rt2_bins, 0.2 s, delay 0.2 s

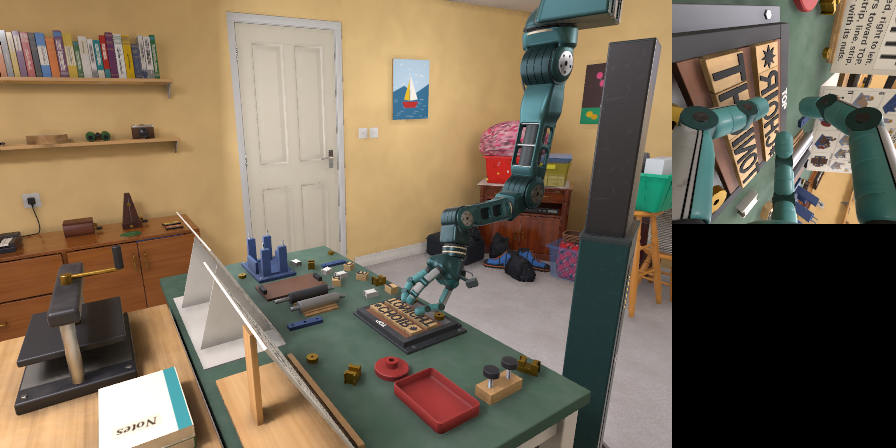R 223 448 73, 35 75 -56, 62 26 74, 33, tips 0 -25 152, 21 12 153, -22 12 152. Base. Camera -231 1276 526, 62 -74 -26, -77 -64 -3

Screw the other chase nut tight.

0 130 127 129 123 99 167 198 128 128 128 128 128 128 128 128 128 128 128 128
